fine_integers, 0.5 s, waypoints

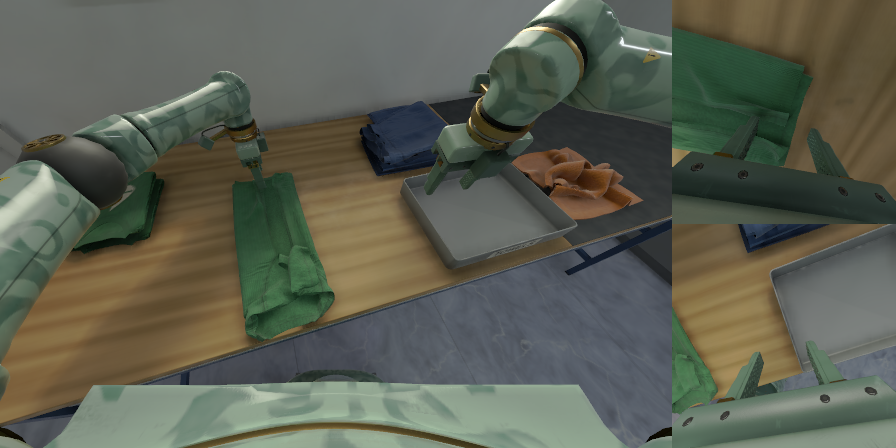R 454 -205 175, 17 1 -99, 18 -98 2, 60. L 632 213 31, -5 -3 -100, 95 32 -6, 68. Base. Head 0 55. Camera 159 0 472, 57 0 -82, 0 -100 0
45399,-20498,17497,31105,2785,2692,5997,63219,21323,3078,-18212,-25312,829,6782,0,0,0,-5,9608

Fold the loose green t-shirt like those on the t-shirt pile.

45351,-20469,17583,31107,2788,2693,5997,63219,21323,1478,-18217,-25333,783,6182,-6,2,-3,-5,9556
